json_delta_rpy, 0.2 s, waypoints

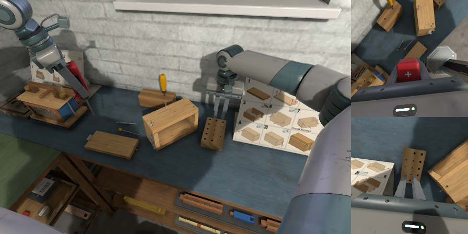R 690 -166 109, 0 0 -100, 1 100 0, 19. L 499 296 295, 18 -16 -97, -64 -77 1, 42. Base. Camera 131 -166 636, 67 24 -70, 30 -95 -4

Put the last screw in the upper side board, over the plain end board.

{"right": {"position": {"x": 3.1, "y": -20.4, "z": -26.0}, "rotation": {"roll": -0.2, "pitch": -0.2, "yaw": 0.0}}, "left": {"position": {"x": -0.4, "y": 0.3, "z": 0.5}, "grip": 0.26}, "base": {"forward": 0.1, "left": 0.2, "turn_left": 0.0}}
